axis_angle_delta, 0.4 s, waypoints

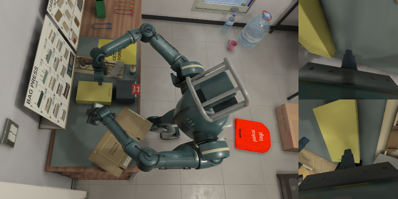R 523 -293 97, 4 25 -97, -11 -96 -26, 0. L 601 -121 68, 38 -34 -86, 40 90 -18, 0. Base. Camera 488 319 1259, -18 -37 -91, -98 18 12

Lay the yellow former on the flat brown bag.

right position: 1.9 -5.7 -2.1; rotation: 0.07 0.92 -0.38 10.6
left position: -2.5 -4.9 0.3; rotation: -0.80 0.05 0.60 6.3
